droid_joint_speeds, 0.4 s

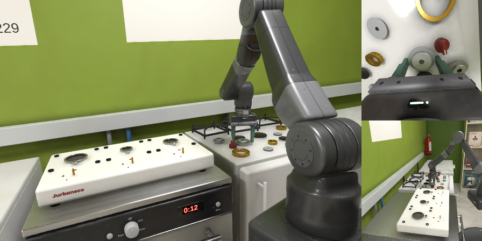R joints 24 45 85 -1 48 15, 516 -274 872, 4 -3 -100, 61 79 0, 71. Torso joints 444. Base. Camera -159 528 1215, 80 -56 -23, -58 -81 -7

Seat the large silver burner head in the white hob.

[-0.08, -0.36, -0.15, 0.01, 0.51, -0.07, 0.45, 0.000, 0.000, 0.000, 0.000]
